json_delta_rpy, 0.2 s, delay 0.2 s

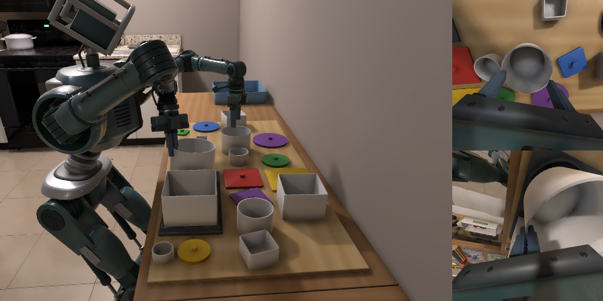R 279 -51 161, 13 -30 -95, 75 65 -10, 3. L 445 309 148, -1 0 -100, 10 99 0, 84. Base. Camera 570 -1016 625, -11 90 -42, 99 12 0

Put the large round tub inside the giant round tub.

{"right": {"position": {"x": -0.1, "y": 0.7, "z": -10.9}, "rotation": {"roll": 0.2, "pitch": -0.4, "yaw": 0.0}, "grip": 0.00}, "left": {"position": {"x": 0.6, "y": -1.1, "z": -25.0}}}
